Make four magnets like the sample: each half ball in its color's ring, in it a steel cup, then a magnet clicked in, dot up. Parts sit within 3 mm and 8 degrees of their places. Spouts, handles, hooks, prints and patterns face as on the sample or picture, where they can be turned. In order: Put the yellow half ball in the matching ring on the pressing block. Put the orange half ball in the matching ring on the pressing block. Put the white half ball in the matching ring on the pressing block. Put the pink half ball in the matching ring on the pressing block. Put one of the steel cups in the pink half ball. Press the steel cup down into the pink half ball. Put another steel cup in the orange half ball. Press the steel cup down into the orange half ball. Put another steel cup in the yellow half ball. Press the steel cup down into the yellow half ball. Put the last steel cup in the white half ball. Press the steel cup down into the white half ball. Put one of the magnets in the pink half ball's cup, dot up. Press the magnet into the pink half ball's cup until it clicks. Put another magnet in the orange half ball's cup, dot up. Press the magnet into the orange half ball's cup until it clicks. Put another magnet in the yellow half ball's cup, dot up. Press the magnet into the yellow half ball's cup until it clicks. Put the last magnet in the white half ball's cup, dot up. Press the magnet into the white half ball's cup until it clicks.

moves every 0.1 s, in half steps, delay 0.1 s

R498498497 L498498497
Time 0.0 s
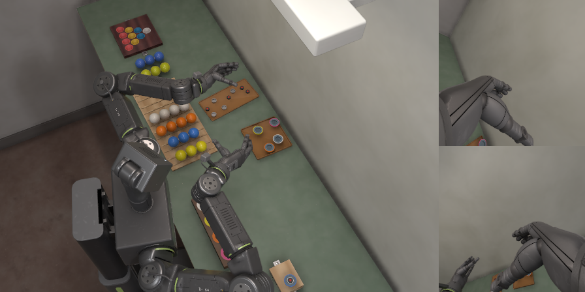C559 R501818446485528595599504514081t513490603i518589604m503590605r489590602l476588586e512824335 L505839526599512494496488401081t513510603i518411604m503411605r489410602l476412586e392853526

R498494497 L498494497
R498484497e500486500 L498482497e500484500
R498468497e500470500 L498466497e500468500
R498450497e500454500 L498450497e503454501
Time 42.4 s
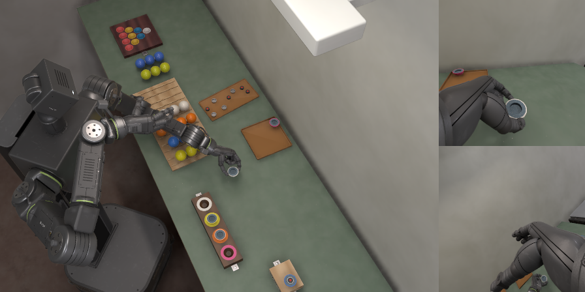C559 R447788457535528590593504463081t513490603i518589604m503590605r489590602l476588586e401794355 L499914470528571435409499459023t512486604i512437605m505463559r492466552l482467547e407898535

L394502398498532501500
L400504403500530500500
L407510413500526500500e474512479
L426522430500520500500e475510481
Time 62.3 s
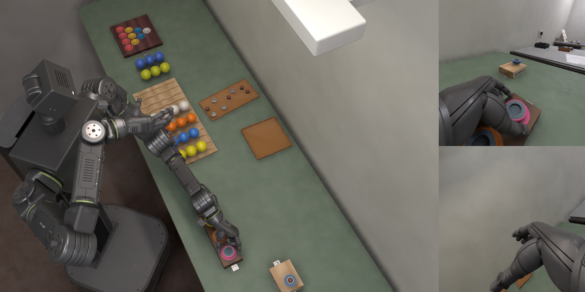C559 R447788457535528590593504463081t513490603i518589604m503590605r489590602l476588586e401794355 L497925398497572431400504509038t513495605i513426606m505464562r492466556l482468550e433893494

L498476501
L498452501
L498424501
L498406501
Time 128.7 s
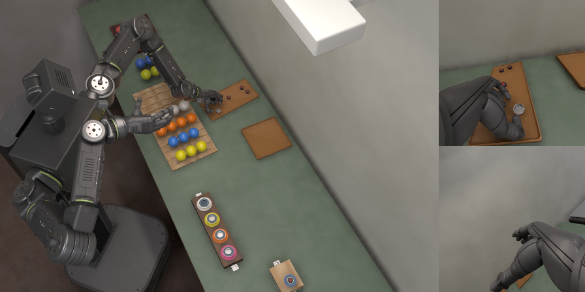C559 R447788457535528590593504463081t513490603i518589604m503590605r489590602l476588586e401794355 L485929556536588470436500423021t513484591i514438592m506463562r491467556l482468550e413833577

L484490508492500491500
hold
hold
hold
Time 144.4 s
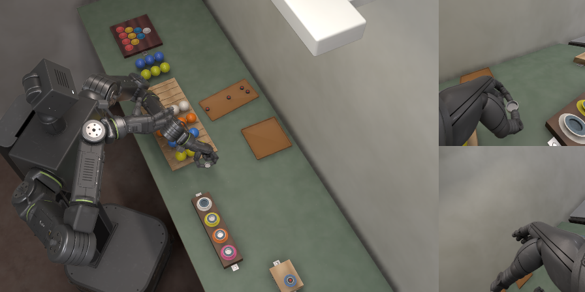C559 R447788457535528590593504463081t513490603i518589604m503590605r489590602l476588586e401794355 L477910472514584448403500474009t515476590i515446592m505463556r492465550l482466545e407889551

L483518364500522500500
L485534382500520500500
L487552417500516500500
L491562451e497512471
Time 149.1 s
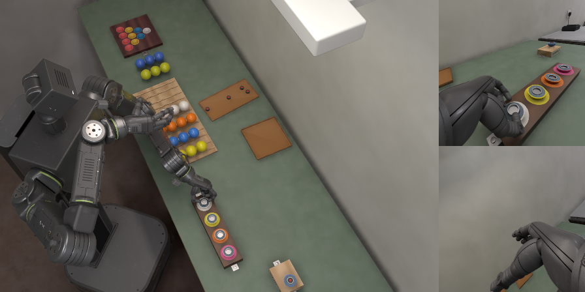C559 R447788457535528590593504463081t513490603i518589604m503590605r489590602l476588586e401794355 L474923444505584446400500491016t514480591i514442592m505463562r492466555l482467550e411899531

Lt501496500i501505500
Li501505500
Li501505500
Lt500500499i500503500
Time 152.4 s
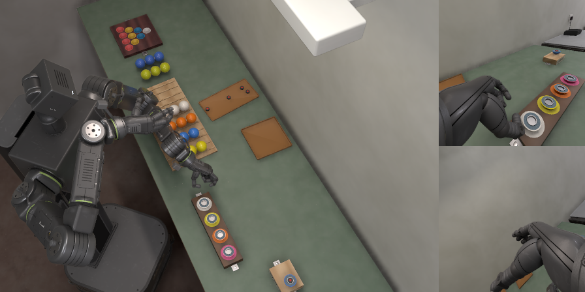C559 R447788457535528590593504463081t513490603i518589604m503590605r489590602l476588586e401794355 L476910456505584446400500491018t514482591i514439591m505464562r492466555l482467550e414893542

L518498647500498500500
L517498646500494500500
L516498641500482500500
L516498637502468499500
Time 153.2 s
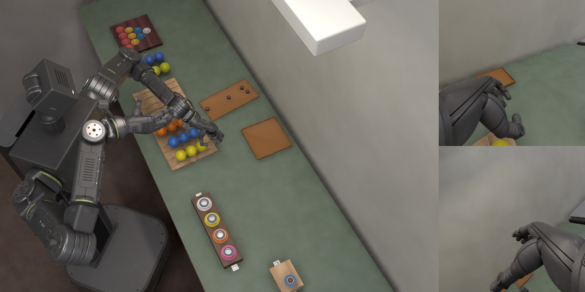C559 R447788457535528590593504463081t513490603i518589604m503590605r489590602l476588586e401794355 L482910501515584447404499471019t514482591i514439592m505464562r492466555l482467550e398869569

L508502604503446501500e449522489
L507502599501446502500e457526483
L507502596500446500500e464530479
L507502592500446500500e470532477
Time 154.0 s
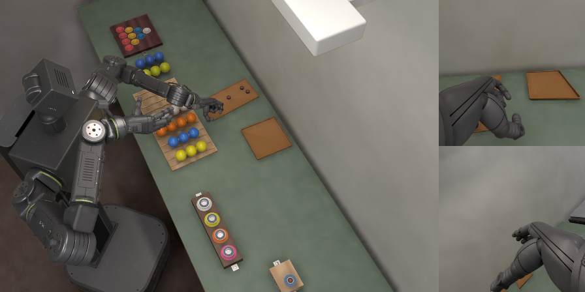C559 R447788457535528590593504463081t513490603i518589604m503590605r489590602l476588586e401794355 L486910531540584462432499427019t514482591i514439592m505464562r492466555l482467550e385875565

L508502594500446500500
L508506594501448502500e513526479
L509512595501448502500e519524482
L509526595501448502500e524524482
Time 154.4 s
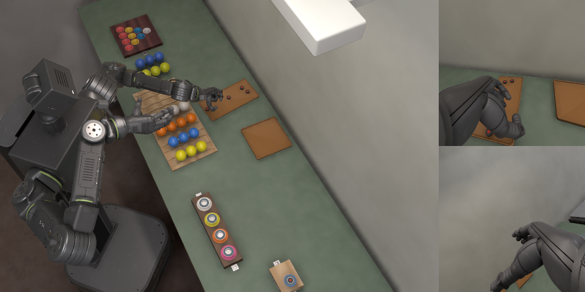C559 R447788457535528590593504463081t513490603i518589604m503590605r489590602l476588586e401794355 L489910548550584476458499409019t514482591i514439592m505464562r492466555l482467550e385879562

L509542591502450499500e525528476
L507558582502452499500e526530470
L506568566500458500500e525532469
L503568551500466500500e526530470
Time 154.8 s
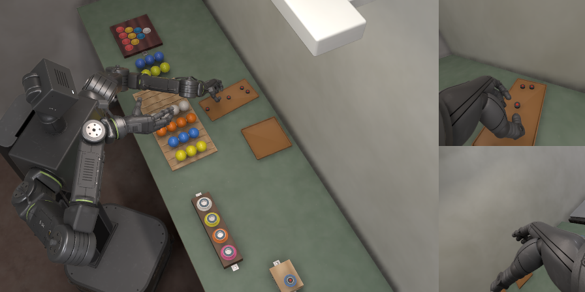C559 R447788457535528590593504463081t513490603i518589604m503590605r489590602l476588586e401794355 L491916564554584491484499401019t514482591i514439592m505464562r492466555l482467550e389883559

L501560538501478502500
L501546526501486502500
L500528517
hold
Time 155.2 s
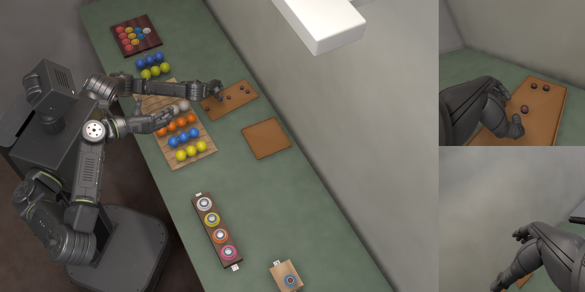C559 R447788457535528590593504463081t513490603i518589604m503590605r489590602l476588586e401794355 L492925572554584499499499400019t514482591i514439592m505464562r492466555l482467550e392887555

hold
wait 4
L498498497
hold
hold
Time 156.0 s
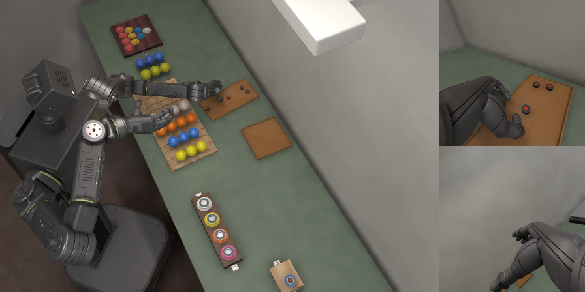C559 R447788457535528590593504463081t513490603i518589604m503590605r489590602l476588586e401794355 L492928573554584500500499400019t514482591i514439592m505464562r492466555l482467550e392887555

hold
L515500497
L532504498
L538518499
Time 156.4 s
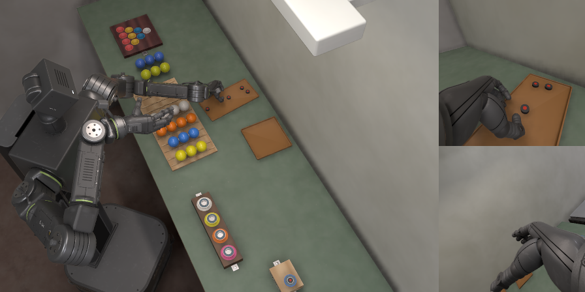C559 R447788457535528590593504463081t513490603i518589604m503590605r489590602l476588586e401794355 L493928572554584499500499400019t514482591i514439592m505464562r492466555l482467550e393888555

L533528499
L519532499
L507526500
L500518500
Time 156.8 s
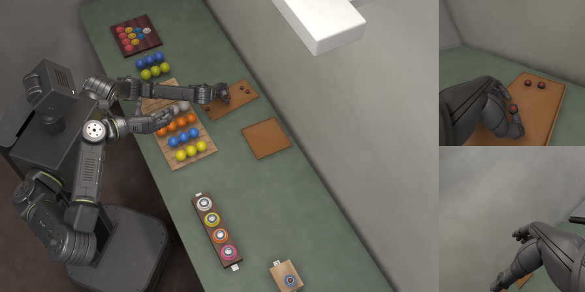C559 R447788457535528590593504463081t513490603i518589604m503590605r489590602l476588586e401794355 L498932572554584500500499400019t514482591i514439592m505464562r492466555l482467550e398889552

L499510498
hold
hold
hold
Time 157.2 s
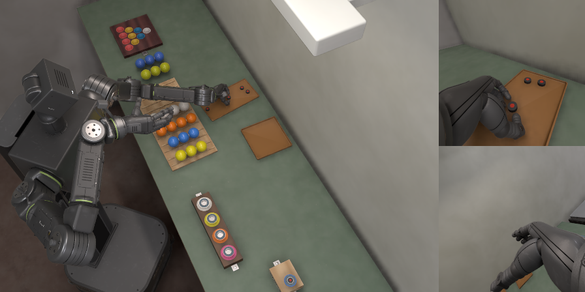C559 R447788457535528590593504463081t513490603i518589604m503590605r489590602l476588586e401794355 L498934572554584500500499400018t514482591i514439591m505464562r492466555l482467550e399890551

Lt500497500i500503500
Lt500495500i500505500
hold
L497502499i501504501
Li501504501
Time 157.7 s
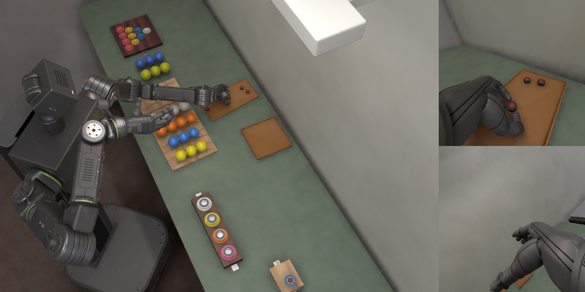C559 R447788457535528590593504463081t513490603i518589604m503590605r489590602l476588586e401794355 L498934572554584500500499400013t515479590i514443591m505464562r492466555l482467550e399890551

Lt499498500i500504500
Lt500498500i500505500
Lt500497500i500505500
Lt500496500
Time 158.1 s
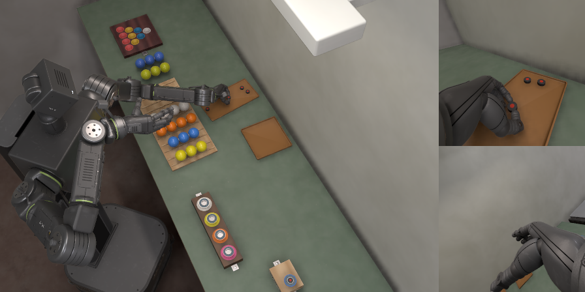C559 R447788457535528590593504463081t513490603i518589604m503590605r489590602l476588586e401794355 L498934572554584500500499400009t515477590i515447591m505464562r492466555l482467550e399890551

Lt499499499i500501499
Lt499498498i500502498m500500498r500500498l500500498
Lm500500497
Lt500497499i501504499r500500497
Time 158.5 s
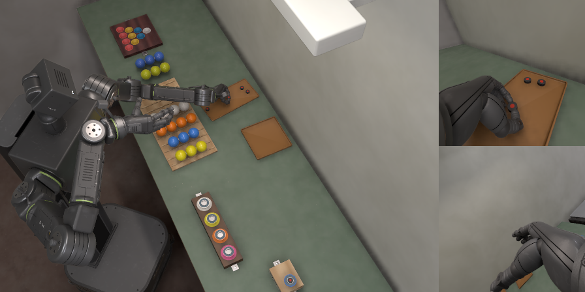C559 R447788457535528590593504463081t513490603i518589604m503590605r489590602l476588586e401794355 L498934572554584500500499400007t515476590i515449591m505464562r492466555l482467550e399890551

Lm500500497l501500498
hold
Lm500500498r500500498l501500498
hold
Lm500499498r500499498l500499499
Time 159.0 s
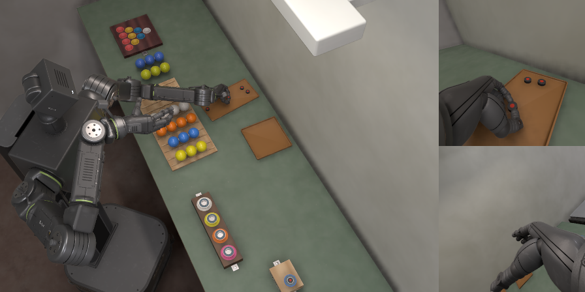C559 R447788457535528590593504463081t513490603i518589604m503590605r489590602l476588586e401794355 L498934572554584500500499400007t515475590i516449591m505464557r492466551l483467546e399890551

L499496498e500494507
L499488498
L499468498500504500500
L498444497500510500500t500499500i500503499
L497416488502522499500m500500501
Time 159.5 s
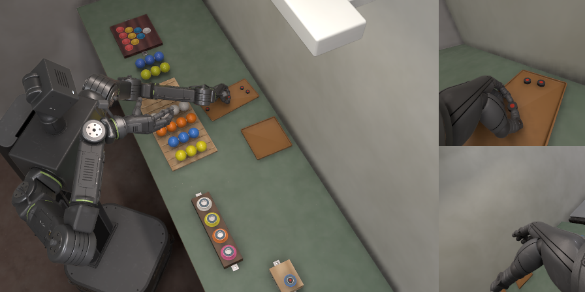C559 R447788457535528590593504463081t513490603i518589604m503590605r489590602l476588586e401794355 L498933572554584499500499400007t515475590i515449592m505463556r492465550l482466546e399889553

L495402472500532500500e477458545
L496416440500542500500r500500501e476460540
L495442411500548500500e480470531
L497470393500552500500e485480520
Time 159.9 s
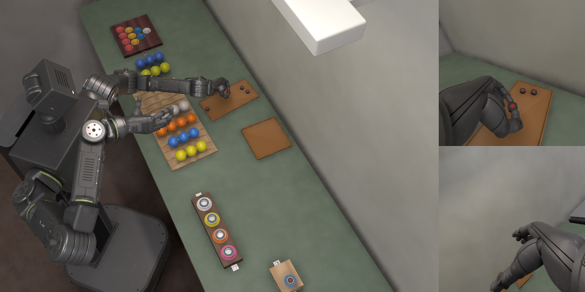C559 R447788457535528590593504463081t513490603i518589604m503590605r489590602l476588586e401794355 L498919568553584492485500401007t515475591i515449592m505463556r492465550l482466546e396883558

L499486387499552498500e490486514
L497496389499552498500t500497499e495486513
L496500391499552498500t500496498i501504498r500500499
L497500396500552500500
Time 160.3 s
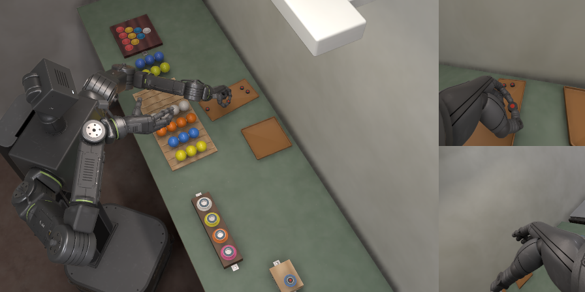C559 R447788457535528590593504463081t513490603i518589604m503590605r489590602l476588586e401794355 L498916551549584478459500409008t515475591i515449592m505463556r492466551l482466546e394881561

L496500399498554501500m500500499r500499499
L498500400498554501500l500500499
L498500400498554501500e526474516
L498500400500552500500e533474516
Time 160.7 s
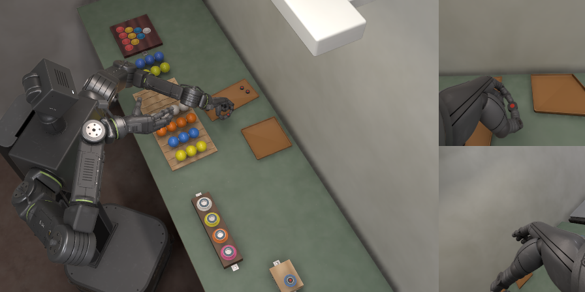C559 R447788457535528590593504463081t513490603i518589604m503590605r489590602l476588586e401794355 L498916535541584465435500424007t515475590i515449592m505463556r492465550l482466545e395878563

L499500402499552498500e539472515
L499500402499552498500
L499500402498552501500
L499500402498554501500
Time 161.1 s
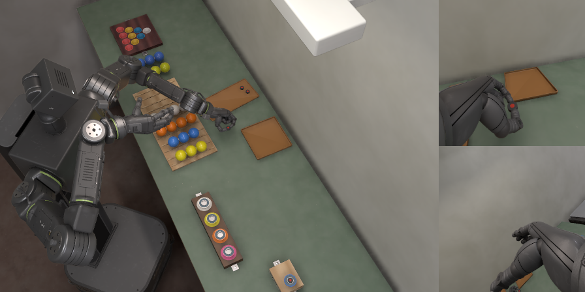C559 R447788457535528590593504463081t513490603i518589604m503590605r489590602l476588586e401794355 L498916521531584456418500443007t515475590i515449592m505463556r492465550l482466545e400874565

L499500399500554500500
L500500396499552498500
L500498393499552498500
L501498391500552500500
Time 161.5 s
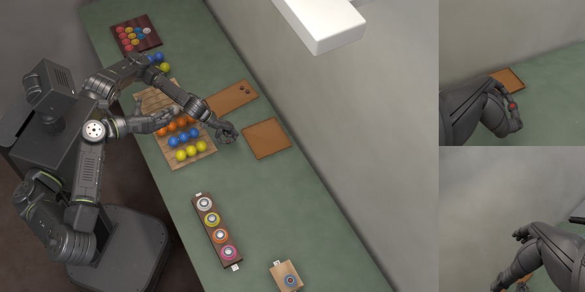C559 R447788457535528590593504463081t513490603i518589604m503590605r489590602l476588586e401794355 L497917502515584448404499472007t515475590i515449592m505463556r492465550l482466545e409872565

L500498386500552500500
L500500379500552500500
L501498369497552499500
L499498360497548499500
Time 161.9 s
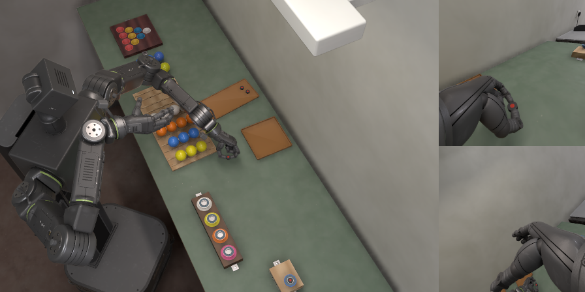C559 R447788457535528590593504463081t513490603i518589604m503590605r489590602l476588586e401793355 L497917485500584446400499500007t515475590i515449592m505463556r492465550l482466545e420873560

L498498351499542498500
L498498347500530500500
L495498344
L495498344
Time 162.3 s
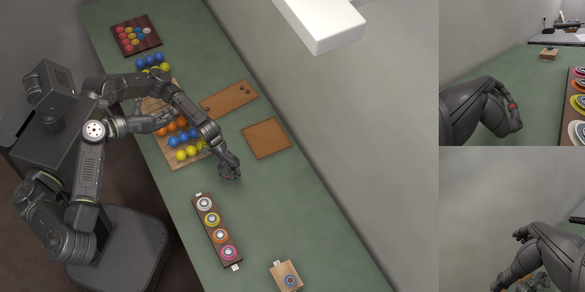C559 R447788457535528590593504463081t513490603i518589604m503590605r489590602l476588586e401793355 L497917465488584447402499521007t515475590i515449592m505463556r492465550l482466545e430879548

L495498346
L495498346
L495498346
L495498346e527516366
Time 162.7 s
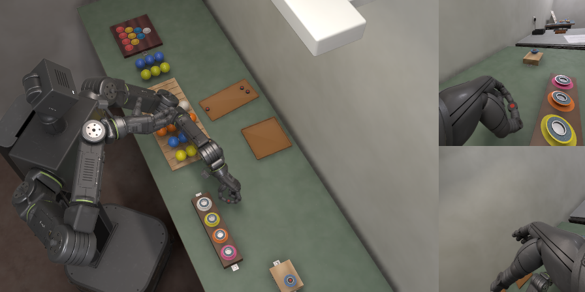C559 R447788457535528590593504463081t513490603i518589604m503590605r489590602l476588586e401793355 L497917438485584448404499526007t515475590i515449592m505463556r492465550l482466545e436887528

L494498349e523506366
L494500356e519498371
L494504366e511492377
L494512388e505488393
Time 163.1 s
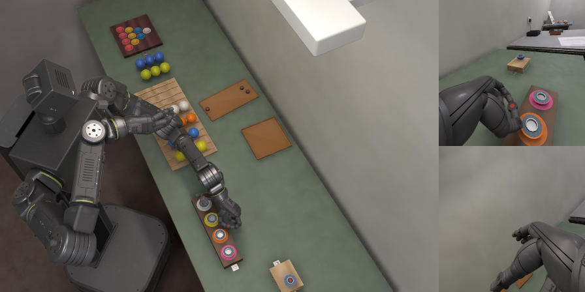C559 R447788457535528590593504463081t513490603i518589604m503590605r489590602l476588586e401793355 L497918414484584448404499526007t515475590i515449592m505463556r492465550l482466545e440889507

L495522411
L496530445
L497534471
L498526489
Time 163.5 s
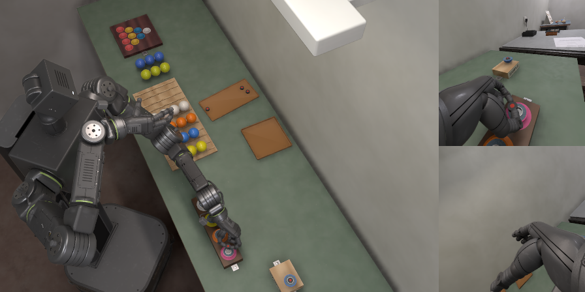C559 R447788457535528590593504463081t513490603i518589604m503590605r489590602l476588586e401793355 L496921398485584448404499526007t515475590i515449592m505463556r492465550l482466545e440887492

Lt500498500
Lm500500501l500500501
Lr500500501
Li500503499
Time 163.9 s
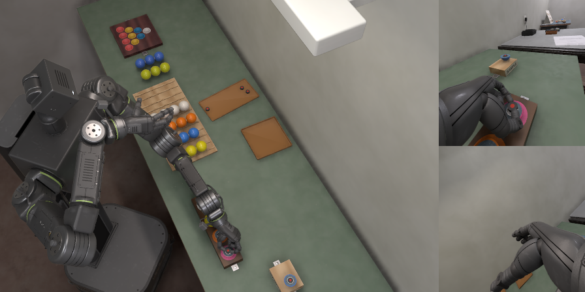C559 R447788457535528590593504463081t513490603i518589604m503590605r489590602l476588586e401793355 L496924396485584448404499526007t515475591i515449591m505463556r492465550l482466545e439888490

hold
hold
hold
L499498503
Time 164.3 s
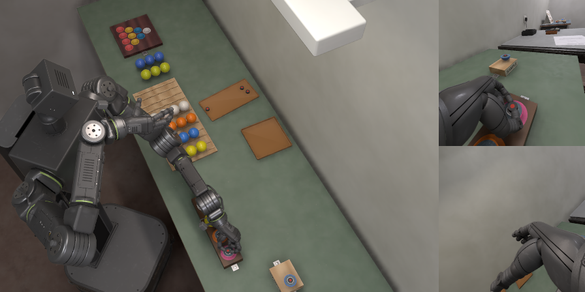C559 R447788457535528590593504463081t513490603i518589604m503590605r489590602l476588586e401793355 L496924396485584448403499526008t515476591i515449592m505463556r492465551l482466546e439888490

L501498504
hold
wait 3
L498502501
L498504501
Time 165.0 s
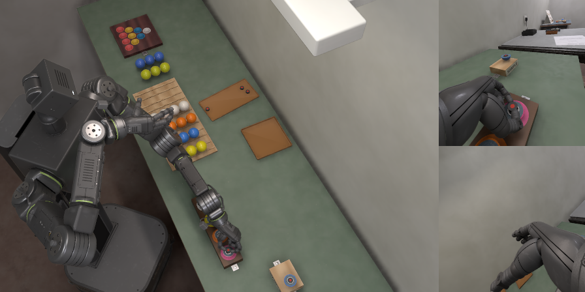C559 R447788457535528590593504463081t513490603i518589604m503590605r489590602l476588586e401793355 L496924397485584448403499526008t515476591i515449592m505463556r492465551l482466546e439888490

L498506501
L498506501
hold
hold
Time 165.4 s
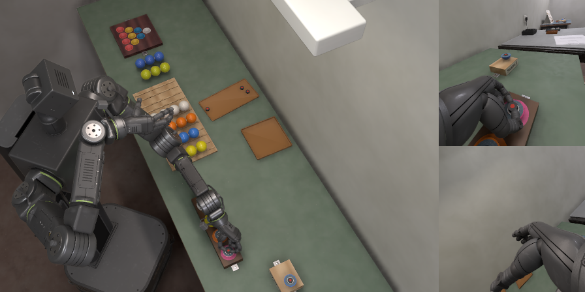C559 R447788457535528590593504463081t513490603i518589604m503590605r489590602l476588586e401793355 L496925397485584448403499526008t515476591i515449592m505463556r492465551l482466546e439888490

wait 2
Lt500498499i500502499
Lt500499500i500501500
Lt500501500i500499500
Lt500502500
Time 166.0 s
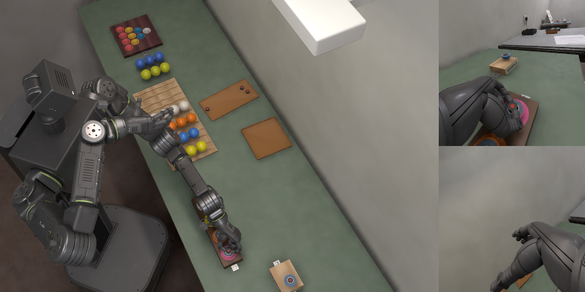C559 R447788457535528590593504463081t513490603i518589604m503590605r489590602l476588586e401793355 L496925397485584448403499526008t515476591i515449592m505463556r492465551l482466546e439888490

Lt500503500i500498500
Lt499503500i499497500
Lt499503500i499496500
Lt499501500i499496500
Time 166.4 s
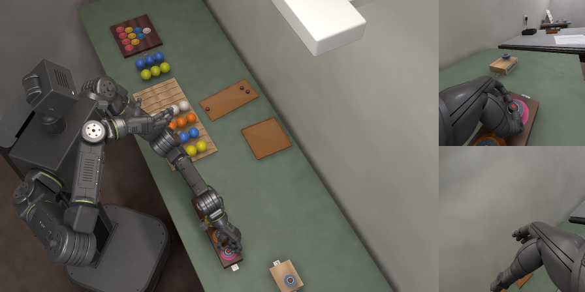C559 R447788457535528590593504463081t513490603i518589604m503590605r489590602l476588586e401793355 L496925397485584448403499526012t515479591i515447591m505463556r492465551l482466546e439888490

Lt500501500i500495500m500500502r500500501l500500501
L497492499t500501500i500496500m500501504r500500502
L498488501m500501504l500500501
L498488501m500500504l500500501
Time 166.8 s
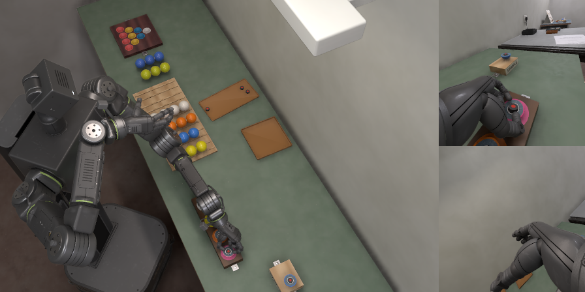C559 R447788457535528590593504463081t513490603i518589604m503590605r489590602l476588586e401793355 L496925397485584448403499526016t515480591i514441591m505463559r492465552l482466547e439888490

Lr500500502l500500501
Lt499500500l500500501
Lr500501503l501501503
hold
Lr500501501l500500501
Ll500500501
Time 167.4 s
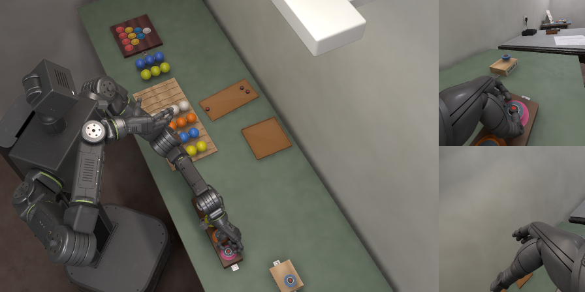C559 R447788457535528590593504463081t513490603i518589604m503590605r489590602l476588586e401793355 L496924397485584448403499526016t514481591i514441591m505463562r492466556l482467550e439888490

L498494501
L494490502
L485488506
L473490511
L469496511
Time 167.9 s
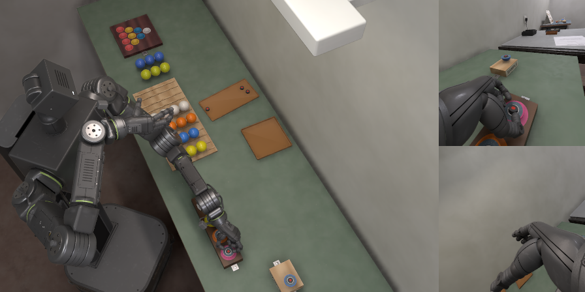C559 R447788457535528590593504463081t513490603i518589604m503590605r489590602l476588586e401793355 L495923397485584448403499526016t514481591i514441591m505463562r492466555l482467550e439888490

L472504512
L481508508
L491510504
L496510501
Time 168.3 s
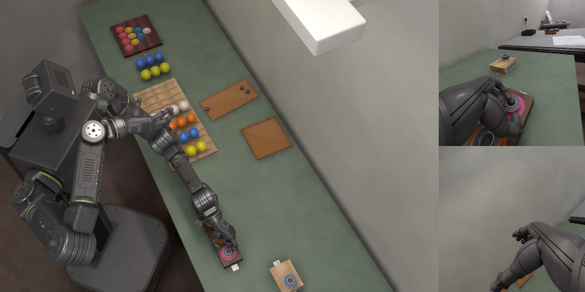C559 R447788457535528590593504463081t513490603i518589604m503590605r489590602l476588586e401793355 L492923398485584448403499526016t514481591i514441591m505463562r492466555l482467550e437890493

L498510501
L498510501
L498510501
L498512501i499499501
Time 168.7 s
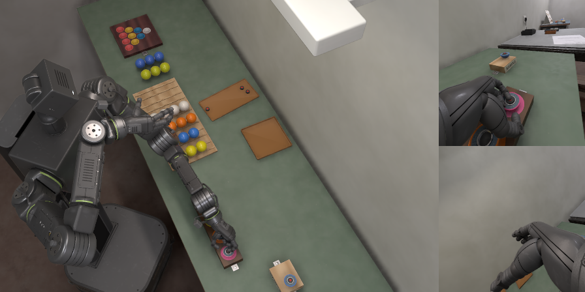C559 R447788457535528590593504463081t513490603i518589604m503590605r489590602l476588586e401793355 L491925398485584448403499526016t514481591i515441591m505463562r492466555l482467550e437890493

L498514501
hold
L498512501
hold
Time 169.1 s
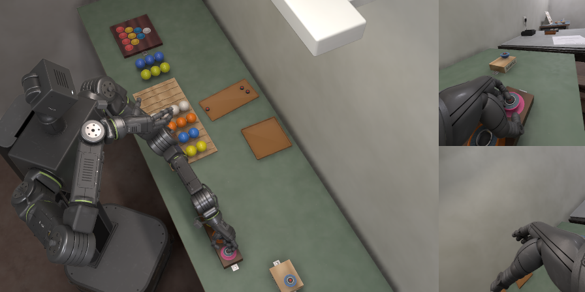C559 R447788457535528590593504463081t513490603i518589604m503590605r489590602l476588586e401793355 L492925398486584447403500526016t514481591i515441590m505463562r492466555l482467550e437890493

Li498499503
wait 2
L497500502i497498504
L497486502t500501500i497496504
L498464508i497495503
L499448520t500501500
